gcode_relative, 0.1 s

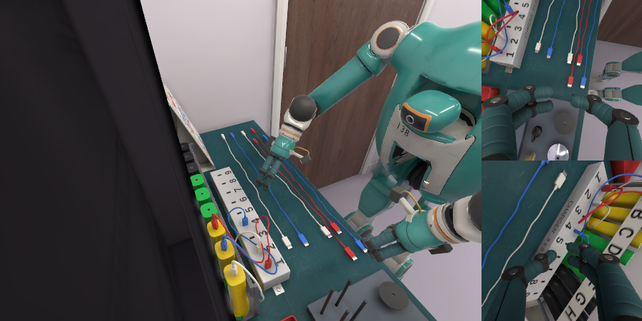R 529 -160 122, 59 15 -79, 64 51 58, 15, tips 0 -16 145, 12 15 147, -12 15 146. L 432 127 154, 6 -46 -88, -100 -6 -4, 22, tips 0 20 130, 12 -19 131, -12 -19 131. Base. Camera 808 253 633, -34 -68 -65, -88 47 -4

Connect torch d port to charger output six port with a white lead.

T1 G91 G1 X-8.0 Y-23.3 Z2.5 A1.2 B0.8 C-1.7 S16.1
T2 G91 G1 X-1.4 Y-10.8 Z-3.1 A1.6 B0.0 C-0.5 S21.6
